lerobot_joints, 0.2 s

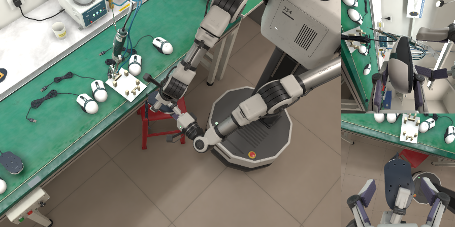R joints 121 -14 71 -17 -57 95, 653 -211 340, -4 -37 -93, -96 -25 14, 92. L joints 86 -20 42 99 -78 -46, 633 -184 302, -8 -100 -2, 1 -2 100, 38. Torso joints 835. Camera 1113 252 1532, -33 -29 -90, -71 70 4
{"right_j1.pos": 120.7, "right_j2.pos": -13.6, "right_j3.pos": 70.9, "right_j4.pos": -17.1, "right_j5.pos": -56.7, "right_j6.pos": 95.4, "right_grip.pos": 96, "left_j1.pos": 86.0, "left_j2.pos": -20.0, "left_j3.pos": 41.6, "left_j4.pos": 99.3, "left_j5.pos": -77.6, "left_j6.pos": -46.1, "left_grip.pos": 40, "t1.pos": 834.6}

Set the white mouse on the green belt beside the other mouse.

{"right_j1.pos": 123.7, "right_j2.pos": -9.5, "right_j3.pos": 72.2, "right_j4.pos": -12.1, "right_j5.pos": -56.0, "right_j6.pos": 92.1, "right_grip.pos": 96, "left_j1.pos": 85.9, "left_j2.pos": -20.0, "left_j3.pos": 41.6, "left_j4.pos": 99.4, "left_j5.pos": -77.8, "left_j6.pos": -43.9, "left_grip.pos": 34, "t1.pos": 834.6}
